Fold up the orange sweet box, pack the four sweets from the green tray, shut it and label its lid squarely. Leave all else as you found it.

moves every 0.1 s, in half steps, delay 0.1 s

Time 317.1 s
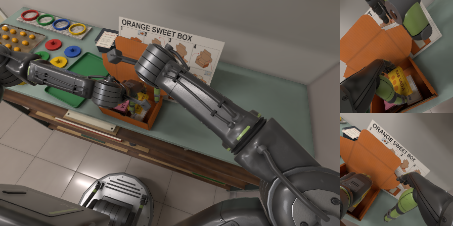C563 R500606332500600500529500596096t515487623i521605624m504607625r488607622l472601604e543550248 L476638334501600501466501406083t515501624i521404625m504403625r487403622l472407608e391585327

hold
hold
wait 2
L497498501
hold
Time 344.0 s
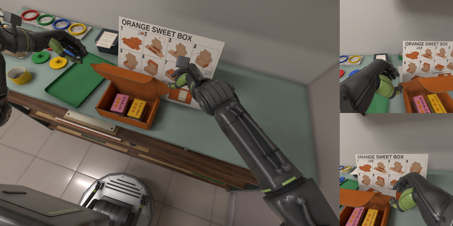C563 R509607337442577528542500591026t515526624i522568626m503567625r488567622l473569609e557568231 L427606361564576493487502401026t515474625i521433625m504433625r487432621l472430609e352630314

R466538499500498500500e501516522 L528538484500502500500
R465542503 L532542487
R472532508 L525532494
R484516505 L512516496
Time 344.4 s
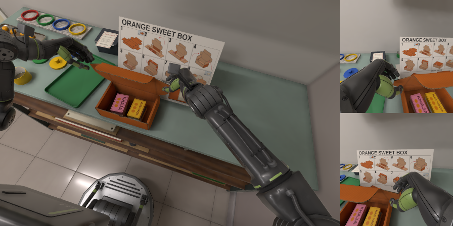C563 R504614338442577527542500591026t515526624i522568626m503567625r488567622l473569609e557570234 L432613359564576492486502401026t515474625i521433625m504433625r487432621l472430609e354634312

hold
hold
hold
L499498497
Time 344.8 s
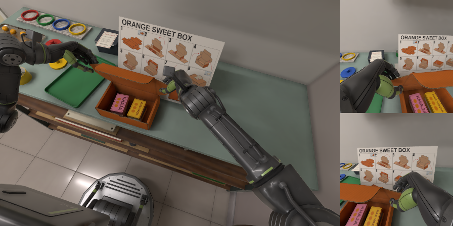C563 R502616339442577527542500591026t515526624i522568626m503567625r488568622l473569609e557571236 L434615358564576492486502401026t515474625i521433625m504433625r487432622l472430609e354636311

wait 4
Rt500505500i499494499m501496500r500495500l500495501 Lt500494500i500505500m500504500r500505500l500505500
hold
Ri500494500m500496500r500495500 Li500505500m500505500r500505500l500505500
Rt500504500i500496500m500496500r500495500l500494500 Lt500495500i500505500m500505500r500499500l500505500
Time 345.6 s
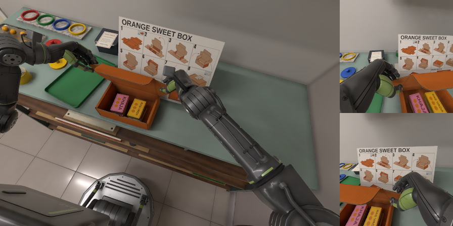C563 R502616339442577527542500591019t515530624i521563625m504564625r488564622l472566609e557571236 L434615358564576492486502401019t515470625i521436625m504436625r487435622l472434609e354636311

Rt500504500i500496500m500496500r500495500l500494500 Lt500495500i500505500m500505500l500505500
Rt500504500i500495500m500496500r500499500l500494500 Lt500495500i500505500m500505500l500505500
Rt500504500i500496500m500496500l500494500 Lt500495500i500506500m500505500l500505500
Rt500504500i500495500m500496500l500494500 Lt500495500i500506500m500501500l500505500
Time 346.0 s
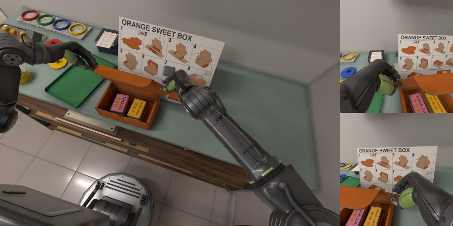C563 R502616339442577527542500591009t515534624i521558625m504560625r488560622l472559610e557571236 L434615358564576492486502401008t515464625i521442626m504441625r487435622l472440609e354636311

Rt500504500i500495500m500496500 Lt500495500i500506500m500499500l500505500
Rt499504500i500495500m500496500 Lt500499499i500502499m500501499l500506500
Rt500506498i500497499m500499499r500499499 Lt501485494i500508496m500506498r500502499
Rt502521491i499490495m500495497r500497499l500499500 Lt503471485i499516492m500510496r501504499
